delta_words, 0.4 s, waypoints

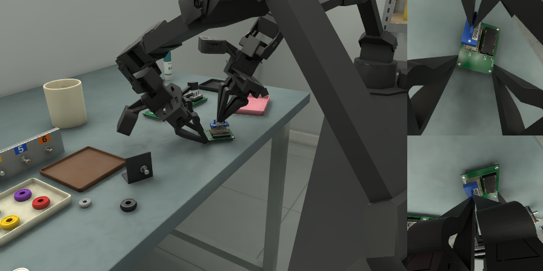R 29 272 667, -49 87 -9, 19 0 -98, 1. L -14 301 644, 58 81 11, 19 0 -98, 49. Camera 1173, -1 43 90, 100 2 0

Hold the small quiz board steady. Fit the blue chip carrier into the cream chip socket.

R up 2 near 1 tipaway 0 close 1 L away 1 tipleft 1 close 9
